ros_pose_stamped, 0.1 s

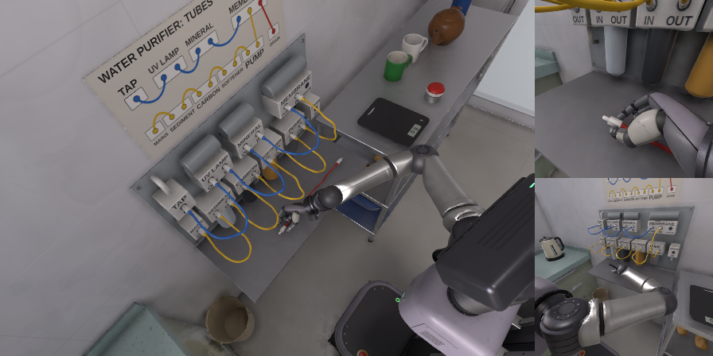R 522 40 831, -4 71 -71, 100 6 0, 5, tips 14 27 103, 14 52 104, 6 37 55, -9 34 50. Base. Camera 211 270 1786, 43 -31 -85, -75 -65 -15
pose: {position: {x: 0.5222, y: 0.0398, z: 0.8312}, orientation: {x: -0.632, y: -0.674, z: -0.263, w: 0.277}}
gripper: {position: 0.0051}
thumb: {thumb_x: 0.0144, thumb_y: 0.0268, thumb_z: 0.1033}
index: {index_x: 0.0141, index_y: 0.0522, index_z: 0.1042}
middle: {middle_x: 0.0056, middle_y: 0.0368, middle_z: 0.0552}
ring: {ring_x: -0.0085, ring_y: 0.0339, ring_z: 0.0502}
base: {forward: 0.0000, left: 0.0000, turn_left: 0.000}

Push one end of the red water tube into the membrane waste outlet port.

pose: {position: {x: 0.5179, y: 0.0393, z: 0.8357}, orientation: {x: -0.630, y: -0.675, z: -0.263, w: 0.278}}
gripper: {position: 0.0043}
thumb: {thumb_x: 0.0144, thumb_y: 0.0268, thumb_z: 0.1023}
index: {index_x: 0.0142, index_y: 0.0516, index_z: 0.1041}
middle: {middle_x: 0.0056, middle_y: 0.0368, middle_z: 0.0553}
ring: {ring_x: -0.0086, ring_y: 0.0339, ring_z: 0.0503}
base: {forward: 0.0002, left: 0.0000, turn_left: 0.000}
